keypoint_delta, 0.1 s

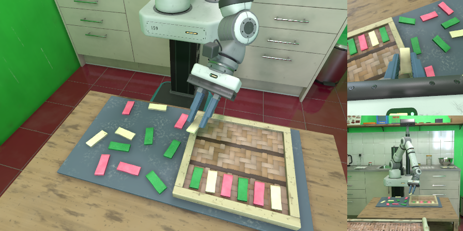R 48 378 336, -41 70 -58, -83 -1 56, 22. Camera 1242, -2 73 68, 100 2 0

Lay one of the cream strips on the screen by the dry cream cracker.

R540500479511500498515501487
